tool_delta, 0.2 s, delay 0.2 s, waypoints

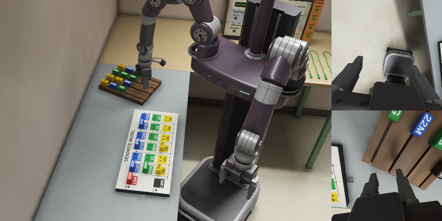R -55 1179 1489, 0 100 -1, -20 1 98, 38. L 280 1018 749, 0 100 0, -80 0 60, 94. Base. Camera 1270, 3 67 74, 100 -4 0

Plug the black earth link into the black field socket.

R480589501499500553500 L501500500500500500500 B500500500
